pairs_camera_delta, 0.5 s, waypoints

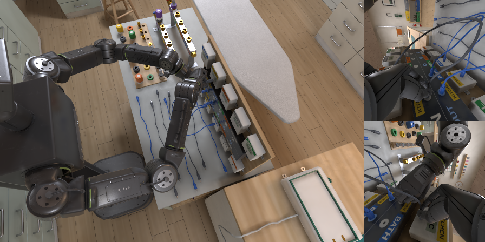R 100 -168 892, 70 5 71, -32 -87 38, 0, tips 14 31 104, 14 45 105, 5 37 57, -9 34 51, -18 33 46. L 90 -159 980, 70 6 71, -32 -87 38, 0, tips 15 -32 104, 14 -46 105, 5 -37 59, -8 -34 53, -18 -33 47. Base. Camera 1046, 0 -40 -92

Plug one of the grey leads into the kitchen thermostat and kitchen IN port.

R: position x=+16 y=-3 z=+3 rotation rx=+0.0 ry=+0.1 rz=+0.1 grip=+1 thumb thumb_x=+0 thumb_y=+13 thumb_z=-5 index index_x=+2 index_y=-12 index_z=-5 middle middle_x=+0 middle_y=+0 middle_z=-3 ring ring_x=+0 ring_y=+1 ring_z=-3 little little_x=+0 little_y=+1 little_z=-3 | L: position x=+15 y=-5 z=+4 rotation rx=+0.1 ry=+0.1 rz=-0.2 thumb thumb_x=-1 thumb_y=-12 thumb_z=-5 index index_x=+2 index_y=+12 index_z=-5 middle middle_x=+0 middle_y=+0 middle_z=-4 ring ring_x=+0 ring_y=+0 ring_z=-3 little little_x=+0 little_y=-1 little_z=-3 | base forward=+0 left=+0 turn_left=+0.0
